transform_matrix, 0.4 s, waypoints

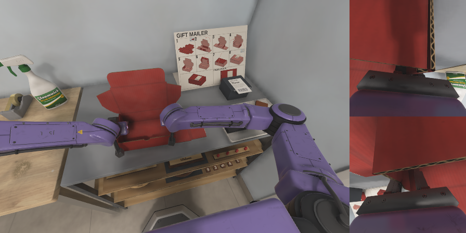R 520 -83 31, 60 -3 -80, 5 100 0, 34. L 523 140 31, 64 -2 -77, 4 100 0, 13. Base. Head -12 51. Camera 124 -17 548, 61 -13 -78, -21 -98 0
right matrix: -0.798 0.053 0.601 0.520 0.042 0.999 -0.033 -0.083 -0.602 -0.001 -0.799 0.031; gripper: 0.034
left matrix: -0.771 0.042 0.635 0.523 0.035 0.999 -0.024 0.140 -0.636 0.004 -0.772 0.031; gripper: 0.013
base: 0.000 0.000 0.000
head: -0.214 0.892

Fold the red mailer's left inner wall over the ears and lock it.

right matrix: -0.904 0.040 0.427 0.519 0.038 0.999 -0.013 -0.042 -0.427 0.005 -0.904 0.042; gripper: 0.046
left matrix: -0.767 0.040 0.641 0.522 0.028 0.999 -0.029 0.139 -0.641 -0.004 -0.767 0.027; gripper: 0.004
head: -0.212 0.892
